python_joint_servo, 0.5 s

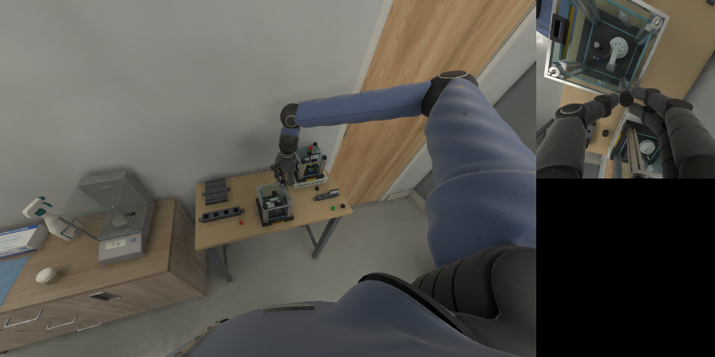R joints 91 46 -107 111 -72 -8 136, 702 -250 166, 6 1 -100, 95 30 6, 16, tips 0 -21 177, 15 18 178, -15 17 178. Torso joints 896. Base. Head -14 48. Camera 134 -27 859, 64 -16 -75, -25 -97 0
arm.servo_j([1.584, 0.799, -1.870, 1.938, -1.262, -0.146, 2.381])
arm.gripper.move(0.016)
arm.move_thumb(0.000, -0.021, 0.177)
arm.move_index(0.015, 0.018, 0.178)
arm.move_middle(-0.015, 0.017, 0.178)
torso.move(0.896)
base.move(0.000, 0.000, 0.000)
head.move(-0.250, 0.838)

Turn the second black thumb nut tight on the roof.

arm.servo_j([1.635, 0.801, -1.939, 1.918, -1.196, -0.069, 1.450])
arm.gripper.move(0.029)
arm.move_thumb(0.000, -0.027, 0.176)
arm.move_index(0.015, 0.024, 0.178)
arm.move_middle(-0.015, 0.024, 0.178)
torso.move(0.895)
head.move(-0.249, 0.838)
